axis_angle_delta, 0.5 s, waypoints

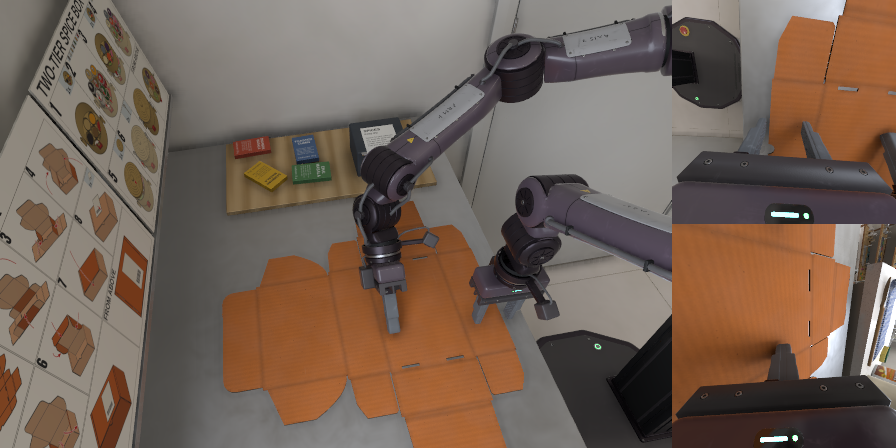R 615 -45 875, 0 67 -74, -1 74 67, 0. L 436 -30 883, 7 1 -100, 100 1 7, 50. Base. Camera 748 373 1653, -7 -65 -75, -99 16 -5

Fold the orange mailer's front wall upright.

right position: -0.1 -0.1 -1.3; rotation: -0.96 0.23 -0.16 1.2; gripper: 0.0
left position: 0.2 0.0 -1.1; rotation: -0.11 0.95 -0.28 0.1
base: 0.0 0.0 0.0
